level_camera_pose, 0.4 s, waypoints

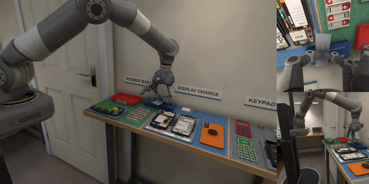R 137 343 814, -3 100 9, -74 -8 67, 0, tips 0 -13 158, 30 119 162, 0 8 160, -30 118 162. Base. Camera 406, 1 35 94, 100 -2 0
R534586453497600509426492567000t500500500i500500500m500500500r500500500 B500500500

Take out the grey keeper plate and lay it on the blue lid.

R548593455497600509412493548000t500508495m500485491
